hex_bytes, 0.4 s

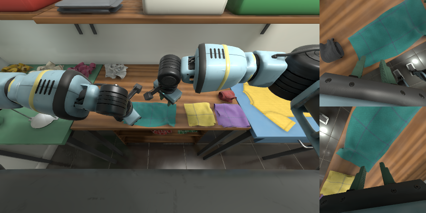R 29 401 322, -1 97 24, -71 -17 68, 37. L -122 410 250, 0 93 38, 68 28 -68, 38. Base. Head 0 54. Camera 1271, 0 81 58, 100 0 0

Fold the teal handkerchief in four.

84E91B85A8A595B5129688E78A682F7C27994D397D800800800800800
